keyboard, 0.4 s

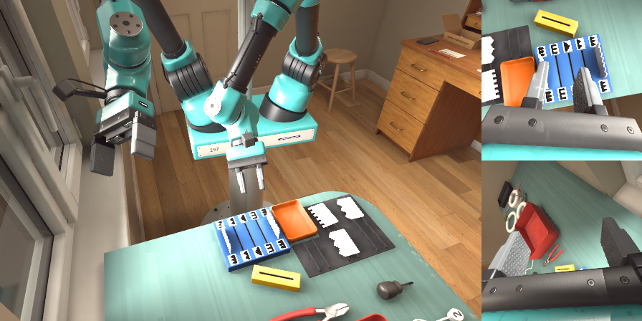R -200 324 390, 8 46 -89, -83 52 19, 94. L 26 530 531, 17 62 -76, -98 22 -4, 34. Camera 676, 0 64 77, 100 1 0

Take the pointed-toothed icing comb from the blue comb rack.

L> a63 f33 s5 k2 q12 j8
